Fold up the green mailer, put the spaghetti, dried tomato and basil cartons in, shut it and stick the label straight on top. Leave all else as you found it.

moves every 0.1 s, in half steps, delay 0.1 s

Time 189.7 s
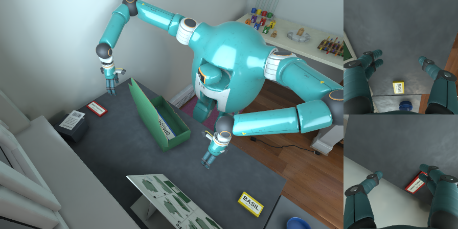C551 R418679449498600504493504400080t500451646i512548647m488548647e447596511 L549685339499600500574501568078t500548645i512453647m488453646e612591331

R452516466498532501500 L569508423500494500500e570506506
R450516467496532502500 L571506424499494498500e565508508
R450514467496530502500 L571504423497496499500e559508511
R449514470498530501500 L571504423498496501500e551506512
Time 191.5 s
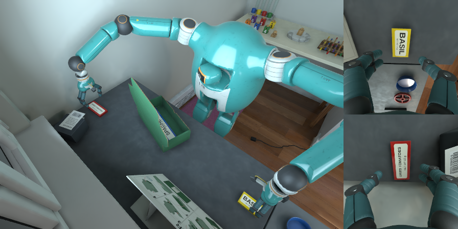C551 R389688434499600500439500421081t500451646i512548647m488548647e440607483 L587688298499600499567501574078t500548645i512453647m488453646e641596336

R500560500500502500500
R500564500 L498502501
R499548498
R502538499 L500500500
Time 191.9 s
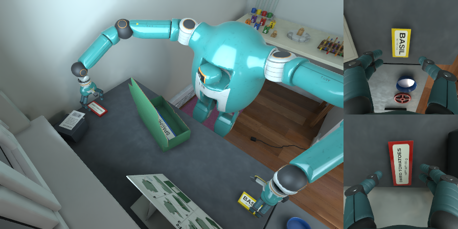C551 R389697434500600500438500422081t500451646i512548647m488549647e440612481 L587688298499600499567501574078t500548645i512453647m488453646e641596336

R500534500
R498520501
hold
hold
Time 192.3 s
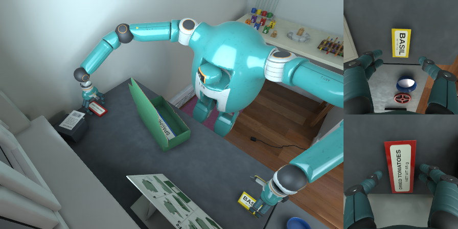C551 R389704434499600500438500422081t500451646i512548647m488549647e440616479 L587688298499600499567501574078t500548645i512453647m488453646e641596336

hold
hold
R500502500
R500504500
R502508499
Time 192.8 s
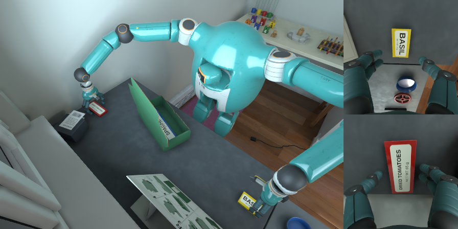C551 R389704434499600500438500422081t500451646i512548647m488549647e440616479 L587688298499600499567501574078t500548645i512453647m488453646e641596336

R500508500
R500508500
R500508500
R500508500
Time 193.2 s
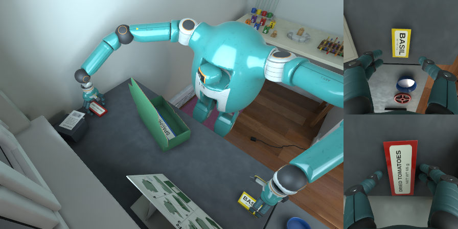C551 R389706434499600500438500422081t500451646i512548647m488549647e440617479 L587688298499600499567501574078t500548645i512453647m488453646e641596336

R500500500
hold
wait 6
R500498500
hold
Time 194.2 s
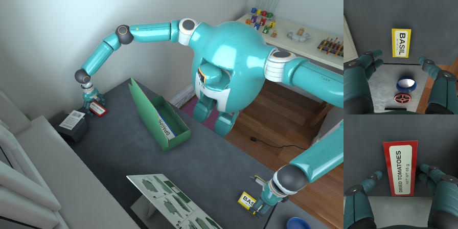C551 R389706434499600500438500422081t500451646i512548647m488549647e440618479 L587688298499600499567501574078t500548645i512453647m488453646e641596336

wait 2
Rt500504500i500495500m500496500
hold
Rm500496500
Rt500502500i500495500m500495500
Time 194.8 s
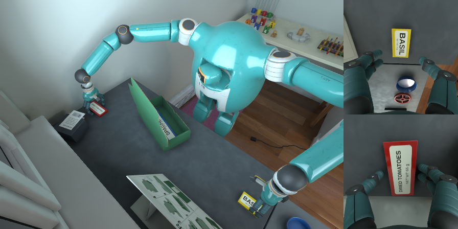C551 R389706434499600500438500422075t500454646i512545647m488546647e440617479 L587688298499600499567501574078t500548645i512453647m488453646e641596336

Rt500502500i500495500m500495500
Rt500502500i500495500m500495500
Rt500504500i500495500m500495500
Rt500505500i500495500m500495500
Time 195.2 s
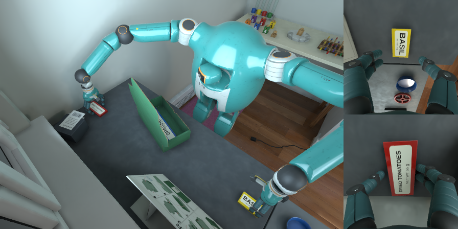C551 R389706434499600500438500422067t500456645i512540647m488541647e440617479 L587688298499600499567501574078t500548645i512453647m488453646e641596336

Rt500505500i500495500m500495500
Rt500505500i500495500m500495500
Rt500505500i500495500m500495500
Rt500505500i500495500m500495500
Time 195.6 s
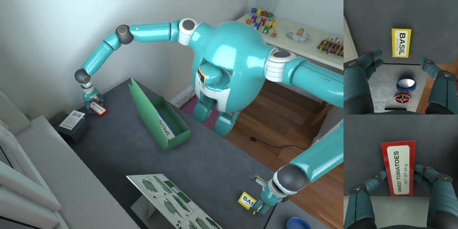C551 R389706434499600500438500422056t500462646i512534647m488535647e440617479 L587688298499600499567501574078t500548645i512453647m488453646e641596336

Rt500501500i500499500m500499500
Rt500504499i500497499m500497499
Rt500507499i500495499m500495499
hold
Rt500508499i500494499m500494499
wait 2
R500488500
R500476500
R498456501
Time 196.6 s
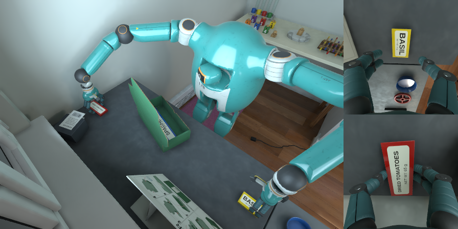C551 R389704434499600500438500422053t500463645i512533647m488534647e440617479 L587688298499600499567501574078t500548645i512453647m488453646e641596336

R500446500
R500460500
hold
hold
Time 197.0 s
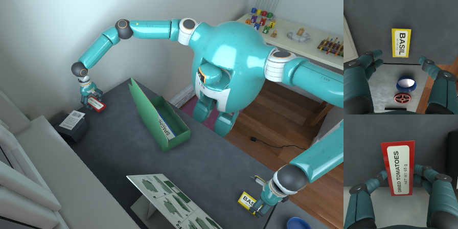C551 R389696434499600500438499422053t500463645i512533647m488534647e440612482 L587688298499600499567501574078t500548645i512453647m488453646e641596336

hold
R519468524500476500500
R539436548500452500500
R550422554498442501500
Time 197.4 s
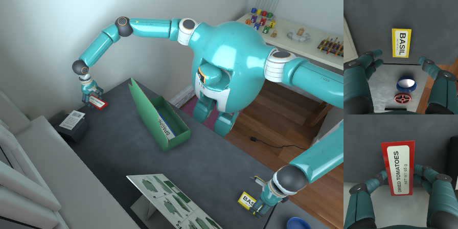C551 R391692437499600500447500415053t500463645i512533647m488534647e440610485 L587688298499600500567501574078t500548645i512453647m488453646e641596336

R560428546500442500500
R566428536502444499500
R569428528501444497500
R574430524501444497500
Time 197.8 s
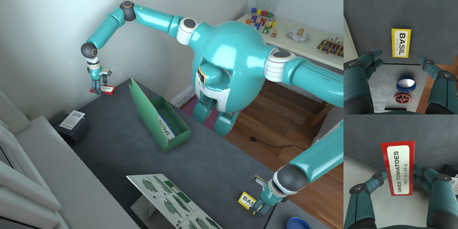C551 R405676446498600500487499401053t500463645i512533647m488534647e444599504 L587688298499600499567501574078t500548645i512453647m488453646e641596336

R580432517499446498500
R584436511500446500500
R586440506502446499500
R587444499502444499500
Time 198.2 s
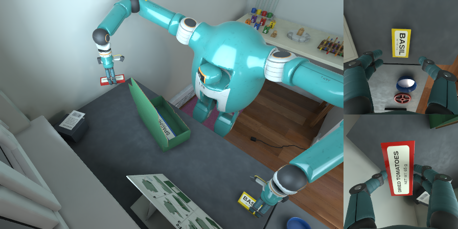C551 R422662449498600499528500404053t500463645i512533647m488534647e450593517 L587688298499600499567501574078t500548645i512453647m488453646e641596336

R589448493501444497500
R594454489501444497500
R596458484502442499500
R597468477500438500500
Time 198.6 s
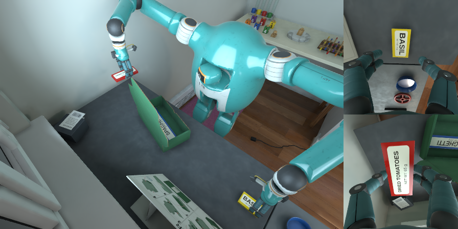C551 R442651448499600499565500424053t500463645i512533647m488534647e453591521 L587688298499600499567501574078t500548645i512453647m488453646e641596336

R595478469499436498500e492486473
R593492463501436497500e485484456
R590504456502434499500
R583522450502434499500
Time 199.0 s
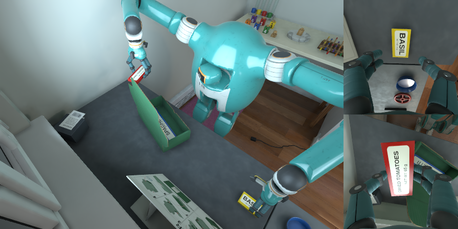C551 R462647441499600499593501462053t500463645i512533647m488534647e451588516 L587688298499600499567501574078t500548645i512453647m488453646e641596336

R574538445499434498500
R560556443499436498500
R547568442499438498500
R531580442500444500500e482526410
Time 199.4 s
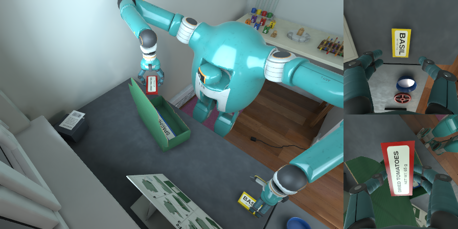C551 R477657429499600499599501511053t500463645i512533647m488534647e446588498 L587688298499600499567501574078t500548645i512453647m488453646e641596336

R519586445498450501500
R510588449498456501500
R505586456500462500500
R501554473500476500500
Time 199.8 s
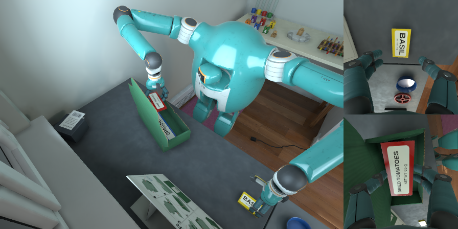C551 R480675417499600499589501545053t500463645i512533647m488534647e442596479 L587688298499600499567501574078t500548645i512453647m488453646e641596336

hold
hold
hold
hold
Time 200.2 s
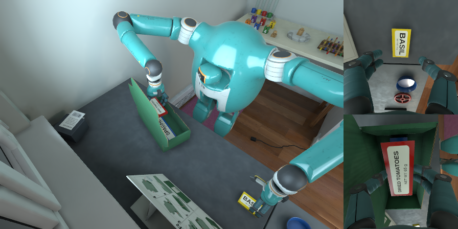C551 R481680415499600499586501552053t500463645i512533647m488534647e442600475 L587688298499600499567501574078t500548645i512453647m488453646e641596336

hold
hold
R497498499
hold
hold
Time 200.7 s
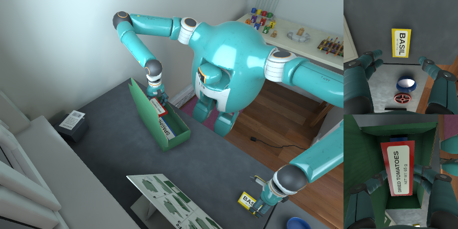C551 R480680415499600499586501552053t500463645i512533647m488534647e442600475 L587688298499600499567501574078t500548645i512453647m488453646e641596336

hold
R501520502
R500542504500502500500
R500556504
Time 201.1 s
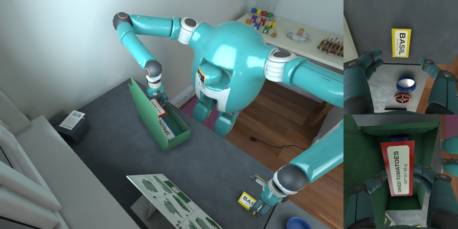C551 R480683415499600499586501551053t500463645i512533647m488534647e442601475 L587688298499600499567501574078t500548645i512453647m488453646e641596336

R498558501e497526488
R500558500e499526487
R500552500e499528487
R500532500
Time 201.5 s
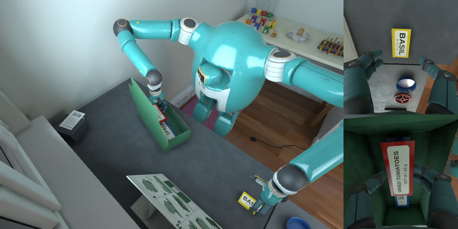C551 R480695415499600499586501551053t500463645i512533647m488534647e441607472 L587688298499600499567501574078t500548645i512453647m488453646e641596336

hold
R500498500498500501500
hold
hold
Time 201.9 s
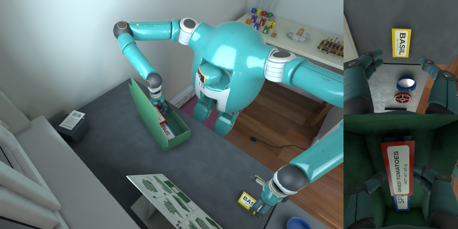C551 R480698415499600499586501551053t500463645i512533647m488534647e441610471 L587688298499600499567501574078t500548645i512453647m488453646e641596336

hold
R500504500
R500508500
R500510500
R500510500
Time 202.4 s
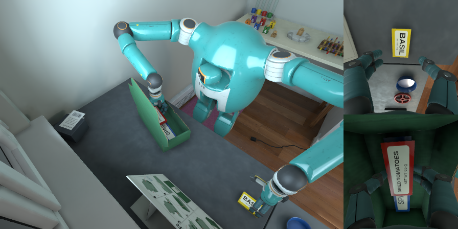C551 R480699415499600499586501551053t500463645i512533647m488534647e441610471 L587688298499600499567501574078t500548645i512453647m488453646e641596336

R500510500
R500510500
R500508500
R500500500
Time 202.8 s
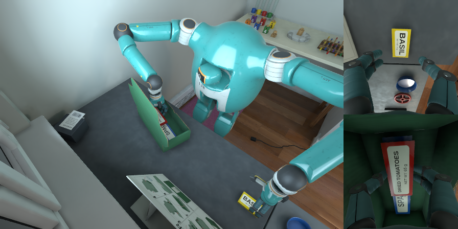C551 R480701415499600499586501551053t500463645i512533646m488533646e441612471 L587688298499600499567501574078t500548645i512453647m488453646e641596336

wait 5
Rt500507499i500495500m500496500
Rt500503500i500498500m500498500
Rt500499500i500501500m500501500
Rt500498500i500502500m500502500
Rt500497500i500503500m500503500
Rt500496500i500504500m500504500
Rt500494500i500507500m500507500
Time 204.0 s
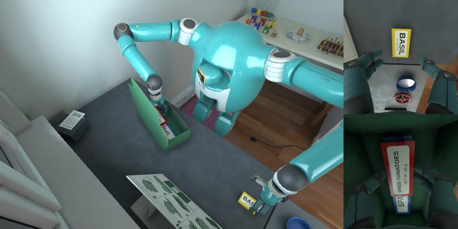C551 R480701415499600499586501551058t500461646i512535647m488535647e441612471 L587688298499600499567501574078t500548645i512453647m488453646e641596336

Rt500497500
Rm500504500
hold
hold
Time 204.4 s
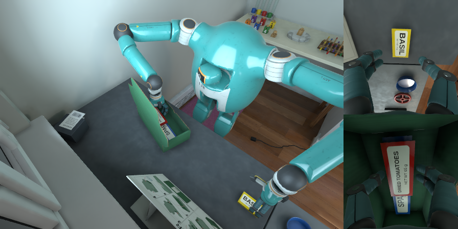C551 R480701415499600499586501551068t500457646i512542647m488542647e441612471 L587688298499600499567501574078t500548645i512453647m488453646e641596336

hold
R500476500
R500450500
R500430500
R500422500
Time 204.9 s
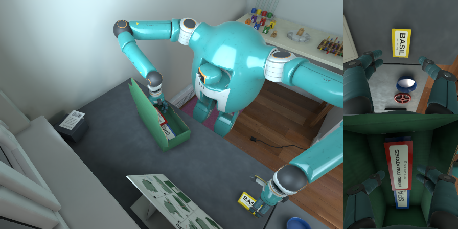C551 R480694415499600499586502551068t500457646i512542647m488542647e441609472 L587688298499600499567501574078t500548645i512453647m488453646e641596336

R502414499
R500416500
R500448500
R500482500
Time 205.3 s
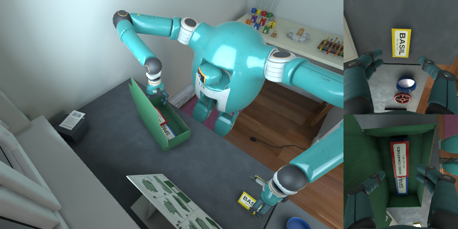C551 R480676415499600498586502551068t500457646i512542647m488542647e442600476 L587688298499600499567501574078t500548645i512453647m488453646e641596336

hold
hold
L500530500500498500500
L501558502
